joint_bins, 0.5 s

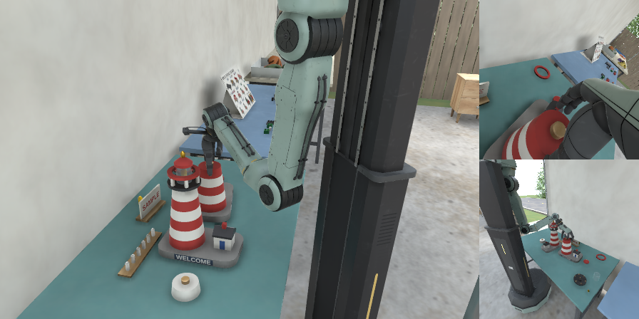R joints 72 2 116 -18 -84 28, 191 -478 204, 1 -1 -100, -22 -98 1, 98, tips 19 -3 149, 31 114 150, 8 113 150, -13 49 79. Torso joints 721. Base. Camera 475 758 810, -28 -86 -42, -95 30 1

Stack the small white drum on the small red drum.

81 141 134 98 92 164 204 128 129 128 128 127 128 128 128 128 128 128 128 128 128 128 128
